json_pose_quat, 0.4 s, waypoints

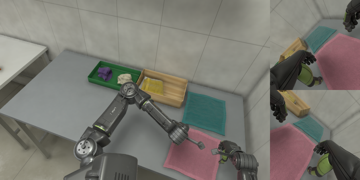R 610 -34 106, 1 2 -100, 74 67 2, 57, tips 15 11 124, 21 83 126, 4 83 125, -12 84 122, -28 85 109. L 487 134 105, 1 2 -100, -86 -52 -1, 58, tips 15 -10 124, 21 -83 125, 4 -83 126, -13 -83 122, -28 -86 109. Base. Camera 41 -132 972, 34 58 -74, 88 -48 3
{"right": {"position": [0.610, -0.034, 0.106], "rotation": [0.000, 0.404, 0.914, 0.011], "gripper": 0.057, "thumb": [0.015, 0.011, 0.124], "index": [0.021, 0.083, 0.126], "middle": [0.004, 0.083, 0.125], "ring": [-0.012, 0.084, 0.122], "little": [-0.028, 0.085, 0.109]}, "left": {"position": [0.487, 0.134, 0.105], "rotation": [0.008, -0.871, 0.491, 0.001], "gripper": 0.058, "thumb": [0.015, -0.010, 0.124], "index": [0.021, -0.083, 0.125], "middle": [0.004, -0.083, 0.126], "ring": [-0.013, -0.083, 0.122], "little": [-0.028, -0.086, 0.109]}, "base": [0.000, 0.000, 0.000]}

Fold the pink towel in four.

{"right": {"position": [0.612, -0.032, 0.019], "rotation": [0.000, 0.400, 0.916, 0.011], "index": [0.021, 0.082, 0.125], "little": [-0.028, 0.086, 0.109]}, "left": {"position": [0.486, 0.135, 0.018], "rotation": [0.008, -0.872, 0.490, 0.001], "thumb": [0.015, -0.011, 0.124], "index": [0.021, -0.083, 0.126]}}
